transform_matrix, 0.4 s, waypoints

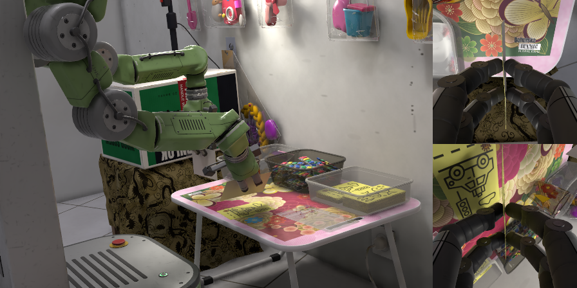R 449 -23 378, 50 55 -67, 8 74 67, 0, tips 19 -6 148, 18 8 149, -18 8 148, -18 -7 148. L 476 247 412, 0 0 -100, -100 0 0, 0, tips 18 6 148, 18 -9 149, -18 -6 149, -18 9 149. Camera -392 -1365 822, 48 85 -21, 85 -51 -10
right matrix: -0.860 0.081 0.504 0.449 0.393 0.737 0.551 -0.023 -0.327 0.671 -0.665 0.378; gripper: 0.000; thumb: 0.019 -0.006 0.148; index: 0.018 0.008 0.149; middle: -0.018 0.008 0.148; ring: -0.018 -0.007 0.148
left matrix: -0.001 -1.000 -0.001 0.476 -1.000 0.001 -0.003 0.247 0.003 0.001 -1.000 0.412; gripper: 0.000; thumb: 0.018 0.006 0.148; index: 0.018 -0.009 0.149; middle: -0.018 -0.006 0.149; ring: -0.018 0.009 0.149

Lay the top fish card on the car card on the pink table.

right matrix: -0.856 0.084 0.510 0.439 0.413 0.704 0.578 -0.015 -0.311 0.706 -0.637 0.346; thumb: 0.018 0.003 0.144; index: 0.018 -0.004 0.143; middle: -0.018 -0.002 0.144; ring: -0.018 0.004 0.143
left matrix: -0.001 -1.000 -0.002 0.476 -1.000 0.001 -0.003 0.247 0.003 0.002 -1.000 0.412; thumb: 0.018 -0.004 0.144; index: 0.018 0.005 0.143; middle: -0.018 0.006 0.143; ring: -0.018 -0.004 0.143
